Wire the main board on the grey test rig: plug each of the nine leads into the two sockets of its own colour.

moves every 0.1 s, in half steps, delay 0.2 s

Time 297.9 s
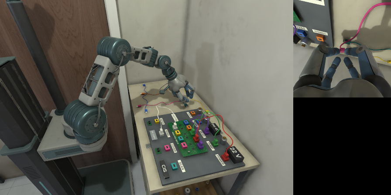C534 R555623427562578496533478592023t500478657i522500657m500520656r481500656e469539388

R478522461492504475500
R488522476495502486500
R494524492497502495500
R500522500
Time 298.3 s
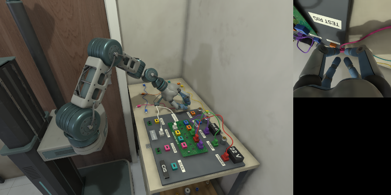C534 R551627418576565491531476592023t500478657i522500657m500520656r481500656e463540389

R499516502
R500506500
R500504500
hold
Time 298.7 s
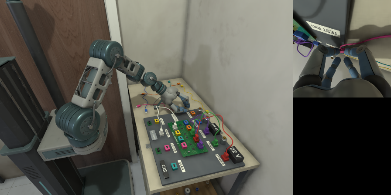C534 R551630418576564490532477592023t500478657i521500656m500520656r481500656e464542391

Ri499499500
Ri500499500
R499506504t500502499i499499500r501500500
R499512504t500503498i498499499m500499499
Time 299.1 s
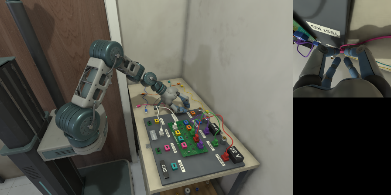C534 R551630418576565490532477592023t500478657i520500656m500520656r481500656e464542391

R499518504i498498499r502500499
R499520504t500503499i499498499
R499516502i499498500
R499514502i500498500
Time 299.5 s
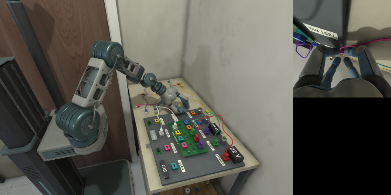C534 R550632418576564490532477592022t500478656i520500656m500519655r482500655e464543392

R499508502i499498500
R499500502i499498500
R500492500i499498500
R500484500i499498499
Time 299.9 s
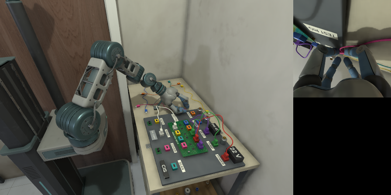C534 R550631419576565490532477592022t500478657i521500656m500519655r483500655e464543392

R502478501i499498500m500501501r499500501
R501476498i499498500r498500501
R501480498i498498500
Ri497498499r499500500e493502494
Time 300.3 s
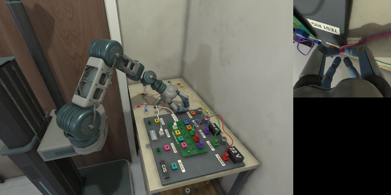C534 R550628419576565490532477592022t500479656i523500657m500520655r482500655e463541390

Ri497499498
Ri497499499
Ri497499499
Ri495498499m500498500r502500500
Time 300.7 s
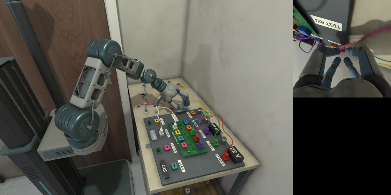C534 R550626418576565490532477592022t500479656i523500657m500520656r481500655e463541389

Rt500503499i492498497m500496499r504500499
Ri492498496m500496498
Rt500504498i492498496m500496498r504500498
Ri493498497
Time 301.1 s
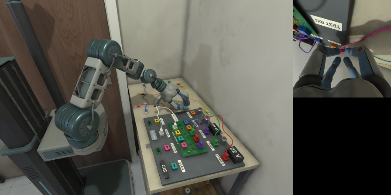C534 R550626418576565490532477592019t500479657i521500656m500517654r484500655e463541389

Rt500505498i494498497
Ri494498497r501500500
Ri493498497
R502490501503500505500i493498497
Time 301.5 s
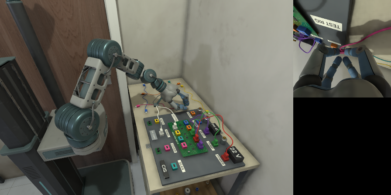C534 R550627418576565490532477592017t500479656i521500656m500515654r486500653e463541389

R502470501506502516500i493498497
R497450503511504520500i493498497
R488438505517508513500i492498497m500499500
R481424507523512506500i493498497m500500501
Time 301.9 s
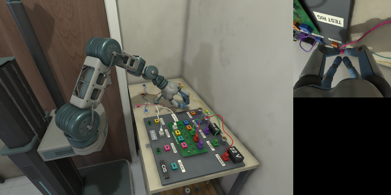C534 R550620419569572492536475590017t500479656i521500656m500515654r486500654e462537385

R479410507526516503500i493498497
R483402510530520504500i492498497m500499500
R490398514536524506500t500506498i490498496m500497498r503500499
R519410520542532507500t500507497i488498494m500495497r505500497
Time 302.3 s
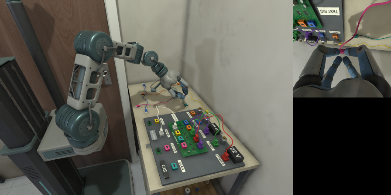C534 R546600421566575499548459578016t500479656i521500656m500515654r487500654e457530377

R559436527547540511500t500509496i486498493m500494496r506500496
R590460535548546513500t500510495i484498492m500494496r506500496
R602474536546548513500t500511495i483498491m500493496r507500496e581536545
R589482523546550513500i483498492e575538535
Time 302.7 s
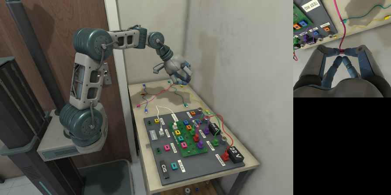C534 R558588427559580506571444543012t500480656i520500656m500511652r490500652e463530378

R566492502546554513500i483498491
R527504470546558515500i483498491
R484518437541560516500i483498491
R455526415539562517500i483498491
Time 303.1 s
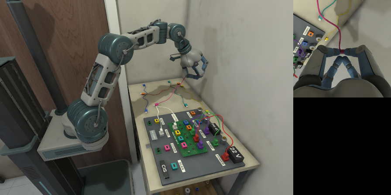C534 R569587428554584510584446499011t500480656i520500656m500511651r490500651e475536382

R444528410537562516500i483498491
R443532412535562516500i483498491
R442532416534564518500i483498491
R442532416534566518500i483498491
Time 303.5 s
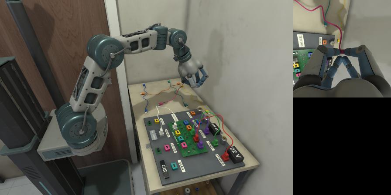C534 R558594407547588509575466443011t500480656i520500656m500511651r490500651e465533369

R442532416533568517500i483498491e446494454
R443534414534568513500i483498491
R444536416533570509500i483498491
R448536419534570505500i483498491
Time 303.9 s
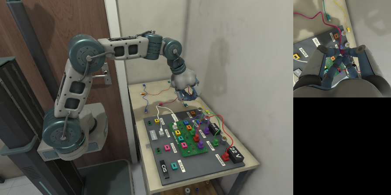C534 R547600391542590509545488412011t500480656i520500656m500511651r490500651e454531359

R449536424534570503500i483498491
R447536423536570504500i483498491
R449540422536570504500i483498491
R459544422532562503500i483498491
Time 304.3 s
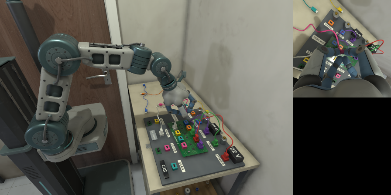C534 R535609372544589510489516402011t500480656i520500656m500511651r490500651e441529351

R469550423525548499500i483498491
R480550430519536497500i483498491
R485544440515526498500t500508497i486498493m500497499r503500499e492514485
R490530460511518499500t500504499i492498497m500503502r497500502
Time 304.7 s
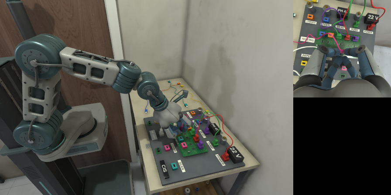C534 R530619357548587510459533415012t500480656i520500656m500511652r490500651e435529347

R495514482t500503499i494498497m500504502r496500502
Ri494498498
Ri493498497
Ri493498497
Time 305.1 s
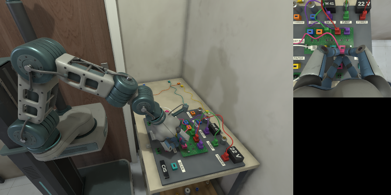C534 R529622353549587511454536419016t500479657i521500656m500514653r487500653e434530345

Ri493498497
Ri493498497
Ri493498497
Ri493498497
R502502501i493498497
R510504503501500498500i493498497
R518506503499500498500i493498497
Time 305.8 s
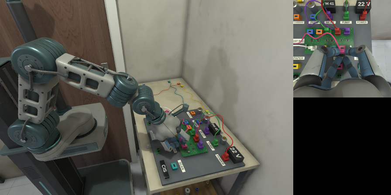C534 R529622353549587510454536419016t500479657i521500657m500515654r486500654e434530346

R520508503i493498497
R517510505i493498497
R512510503i493498497
R506506502i493498497
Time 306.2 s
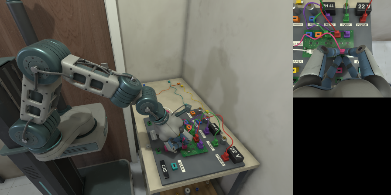C534 R533624354549586510454535418016t500479657i521500657m500515654r486500654e438532346

R502506501i493498497
R500506500i493498497
R500508500i493498497
R500506500i493498497
